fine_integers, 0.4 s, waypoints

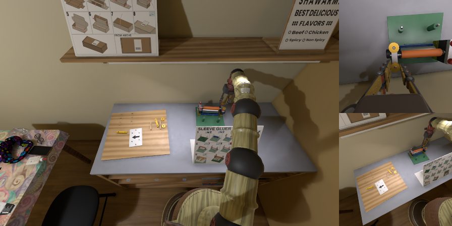R 874 -78 135, 1 0 -100, -13 99 0, 27. Base. Camera 57 207 932, 60 14 -79, 22 -98 0
87392,-7806,13489,-1964,31240,11,2684,0,0,0

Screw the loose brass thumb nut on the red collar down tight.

87404,-7824,13504,-1980,31245,7,4206,15,8,0
